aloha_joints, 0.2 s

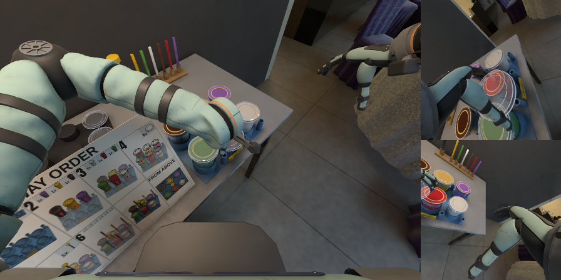R joints 57 98 -32 128 110 -79 61, 420 -290 326, 0 0 -100, 97 25 0, 81, tips 9 -24 96, 19 102 98, 3 101 103. L joints 93 29 -85 118 79 -99 130, 393 -51 173, 1 0 -100, -97 26 0, 81, tips 10 17 101, 20 -93 101, 3 -101 98. Torso joints 288. Base. Head 0 52. Camera 109 -3 584, 56 0 -83, 0 -100 0
[1.632, 0.515, -1.483, 2.067, 1.383, -1.736, 2.267, 1.00, 0.010, 0.017, 0.101, 0.020, -0.093, 0.101, 0.003, -0.101, 0.098, 0.987, 1.707, -0.553, 2.235, 1.925, -1.386, 1.073, 1.00, 0.009, -0.024, 0.096, 0.019, 0.102, 0.098, 0.003, 0.101, 0.103, 0.288, 0.000, 0.000, 0.000, 0.000, 0.900]

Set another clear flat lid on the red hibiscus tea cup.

[1.653, 0.451, -1.491, 2.054, 1.404, -1.766, 2.328, 1.00, 0.010, 0.010, 0.103, 0.019, -0.086, 0.103, 0.003, -0.101, 0.098, 0.989, 1.704, -0.553, 2.236, 1.924, -1.389, 1.076, 1.00, 0.009, -0.025, 0.096, 0.019, 0.102, 0.098, 0.003, 0.101, 0.104, 0.288, 0.000, 0.000, 0.000, -0.001, 0.900]
